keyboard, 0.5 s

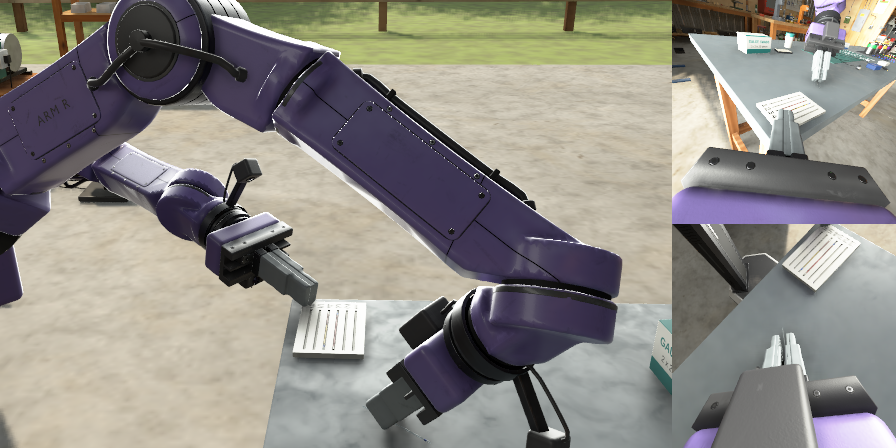R 45 392 509, -48 77 42, 66 0 75, 8. L -39 389 712, 71 23 -67, -69 1 -73, 0. Camera 411, 0 40 92, 100 1 0

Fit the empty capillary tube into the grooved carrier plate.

R> x3
